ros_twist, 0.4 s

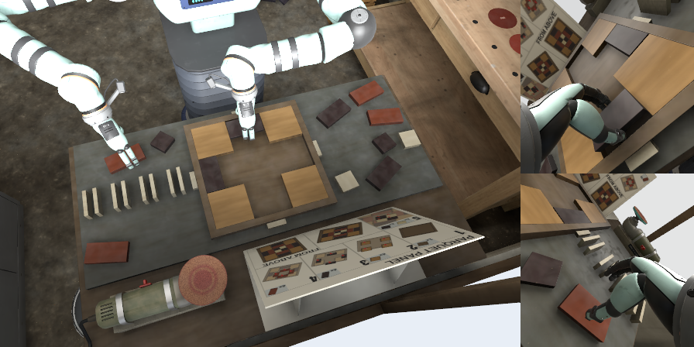R 428 -327 74, -2 0 -100, 97 23 -2, 65, tips 13 1 105, 20 78 105, 6 78 105. L 415 -8 43, -25 4 -97, -97 -1 25, 45, tips 12 -8 105, 20 -66 105, 5 -66 106. Base. Camera 913 -139 861, -39 15 -91, 29 96 3

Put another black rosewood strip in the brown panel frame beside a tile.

right_twist: {linear: {x: -0.028, y: -0.045, z: -0.012}, angular: {x: -0.01, y: -0.05, z: 0.05}}
right_gripper: {position: 0.064}
right_thumb: {thumb_x: 0.000, thumb_y: 0.000, thumb_z: 0.000}
right_index: {index_x: 0.000, index_y: 0.000, index_z: 0.000}
right_middle: {middle_x: 0.000, middle_y: 0.000, middle_z: 0.000}
left_twist: {linear: {x: -0.009, y: 0.001, z: -0.002}, angular: {x: -0.06, y: 0.01, z: 0.00}}
left_gripper: {position: 0.050}
left_thumb: {thumb_x: -0.002, thumb_y: 0.031, thumb_z: 0.000}
left_index: {index_x: 0.000, index_y: -0.017, index_z: 0.000}
left_middle: {middle_x: 0.002, middle_y: -0.019, middle_z: 0.003}
cmd_vel: {linear: {x: 0.000, y: 0.000}, angular: {z: 0.000}}
